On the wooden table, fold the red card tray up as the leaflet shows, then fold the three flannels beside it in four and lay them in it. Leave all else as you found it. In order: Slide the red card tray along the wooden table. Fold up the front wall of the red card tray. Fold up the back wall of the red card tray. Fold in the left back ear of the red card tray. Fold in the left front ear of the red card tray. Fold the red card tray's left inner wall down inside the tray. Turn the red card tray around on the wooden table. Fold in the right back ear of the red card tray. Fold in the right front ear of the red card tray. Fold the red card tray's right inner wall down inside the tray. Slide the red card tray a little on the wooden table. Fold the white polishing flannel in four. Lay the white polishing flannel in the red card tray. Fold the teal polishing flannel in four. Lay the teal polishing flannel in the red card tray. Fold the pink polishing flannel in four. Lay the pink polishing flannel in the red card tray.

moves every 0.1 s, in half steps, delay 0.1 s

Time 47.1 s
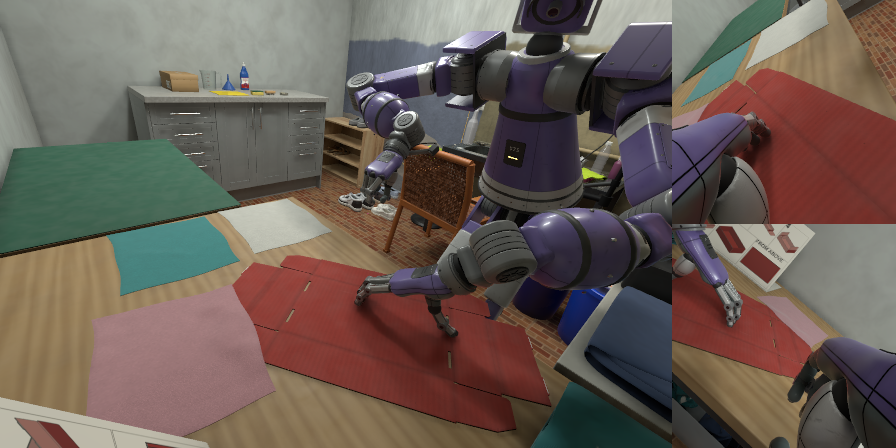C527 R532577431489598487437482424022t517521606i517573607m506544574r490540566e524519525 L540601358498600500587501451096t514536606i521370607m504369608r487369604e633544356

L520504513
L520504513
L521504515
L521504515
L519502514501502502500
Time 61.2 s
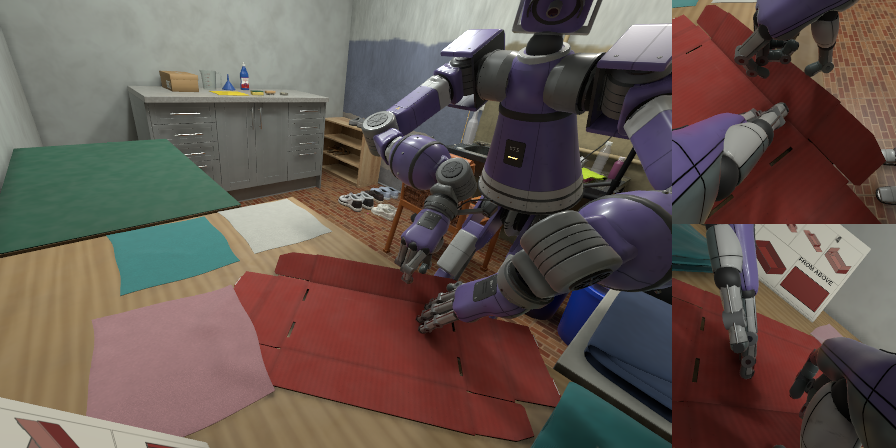C527 R546591373489599487436483425029t515516607i516578607m506544574r490540566e535540467 L570591344548587513580462453030t556396575i527356597m504346601r482355598e633533349

Lm502504504
R501496497 Lm501504505
R501502509t503501498
R501508521 L505504504r502501501
R504516524500502500500t501499498 L505492504m499504504
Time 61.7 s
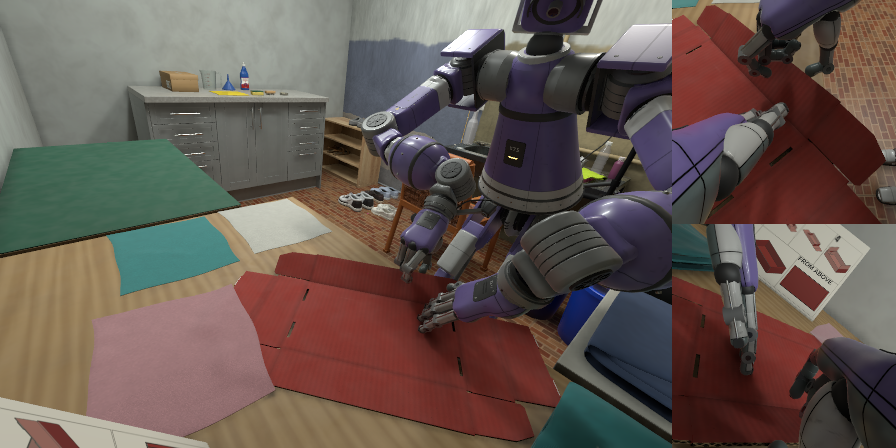C527 R546591375489598487436483425028t518518606i516578607m506544574r490540566e534541468 L570591344548587513580463452030t556396575i527356597m507347602r482355597e633533349

R503524522t500499499 L503482501r501501501
R502524511t499498499 L496486486m498503503
R499524503t498497500e501504502 L489496472m498499499r499500500
R500524500t498498501 L485500467m499497497r499499499
R500518500 L486502468m499497497
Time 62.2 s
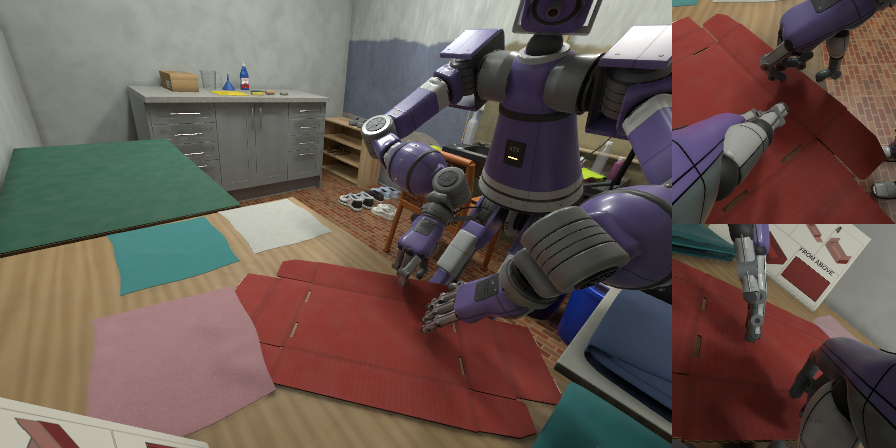C527 R547597378489598487435483426028t517518606i516578607m506544574r490540566e535543471 L569588341551585512578461451028t556396575i527356597m505350605r483356598e630531349

R500512500 L494506480
L498514494
L502518499
L502516499
L500516500
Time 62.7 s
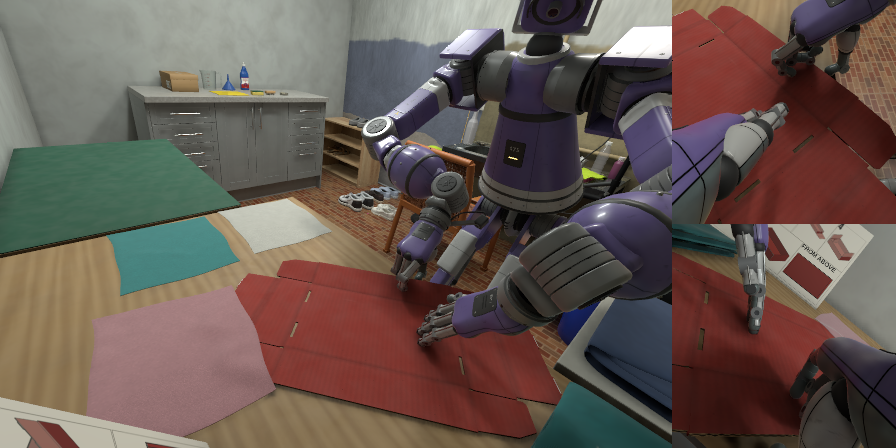C527 R547599378489598487435483426029t516517607i516578607m506544574r490540566e535544471 L568591337551585512578460451030t556396575i527356597m505347602r483355597e625531351

L501518502m499500500
L501518502
Lm497500500r497501501
hold
Lm496501501r496501502
